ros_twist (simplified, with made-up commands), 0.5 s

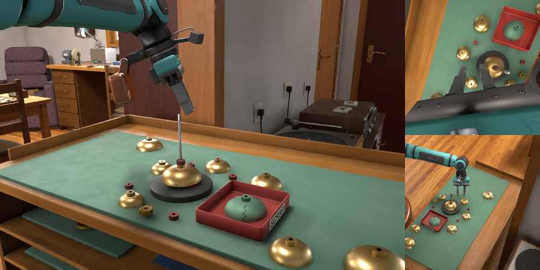R 804 54 181, 18 -35 -92, -89 -46 0, 32. Camera 137 -337 341, 85 45 -28, 47 -89 -1

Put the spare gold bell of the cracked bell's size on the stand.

twist: {linear: {x: 0.116, y: 0.199, z: -0.073}, angular: {x: 0.01, y: 0.00, z: -0.16}}
gripper: {position: 0.032}
